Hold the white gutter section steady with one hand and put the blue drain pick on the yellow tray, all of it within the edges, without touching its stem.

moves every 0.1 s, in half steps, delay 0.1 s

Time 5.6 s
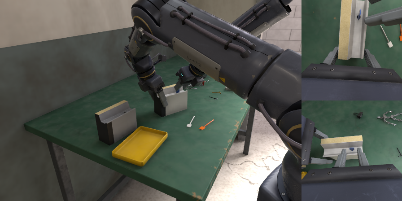C524 R527578453464571561586500551030e599488381 L507591447533593519551500414063e506506366

L501498499500500500490
L501498499500500500490
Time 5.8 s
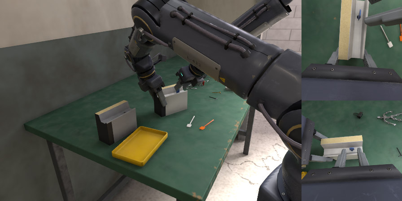C524 R527578453464571561586500551030e599488381 L507591447533593519551500414056e506506366

R500502503 L501498499500500500490
R496512510
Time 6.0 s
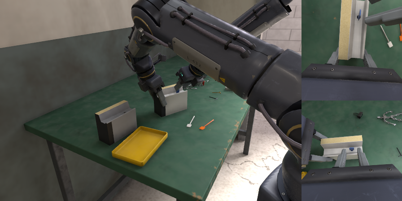C524 R527578453464571561586500551030e598488381 L507591447533593519551500414056e506507366

R492518514e495524523
R493516513
